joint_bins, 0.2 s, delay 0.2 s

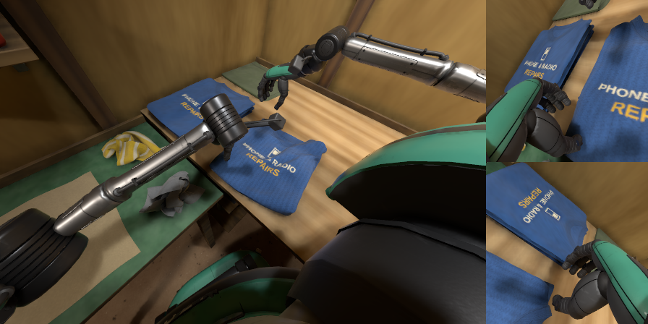R joints 52 95 -43 113 90 -50 5, 489 -391 938, 2 0 -100, 96 27 2, 43, tips 15 18 124, 21 76 125, 4 76 125, -13 77 122, -28 79 109. L joints 66 -3 -73 101 21 -97 63, 415 -184 884, 2 -1 -100, -94 33 -2, 51, tips 15 -15 124, 21 -81 125, 4 -81 125, -12 -83 121, -27 -80 111. Torso joints 208. Base. Head -32 46. Camera 139 -42 1246, 47 -36 -81, -52 -85 9

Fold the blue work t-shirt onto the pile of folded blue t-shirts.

127 120 128 123 124 120 126 116 128 128 128 128 128 128 128 128 128 128 128 128 128 128 128 131 129 125 127 133 123 137 95 128 123 127 128 130 128 128 129 128 128 129 128 128 128 128 129 128 128 128 128 128
